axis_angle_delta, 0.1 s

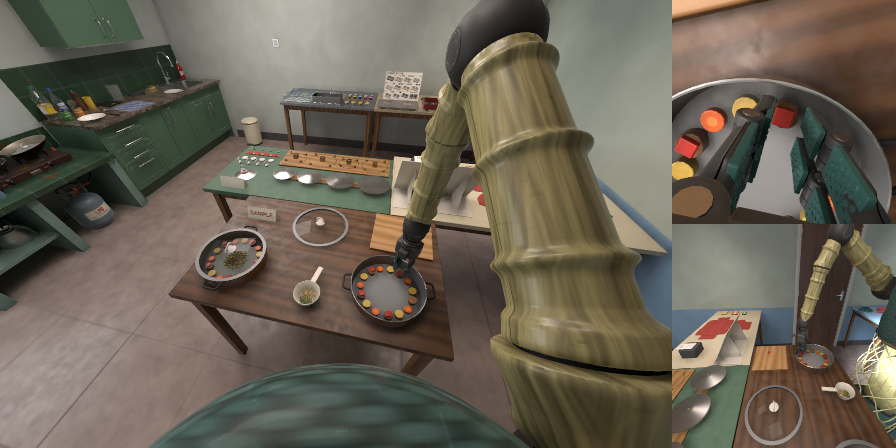R 643 -289 71, -1 0 -100, -71 -71 1, 26. Camera 133 -4 803, 72 -3 -69, -4 -100 0

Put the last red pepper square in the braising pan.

position: 1.6 -0.6 2.3; rotation: 0.01 0.00 1.00 2.0
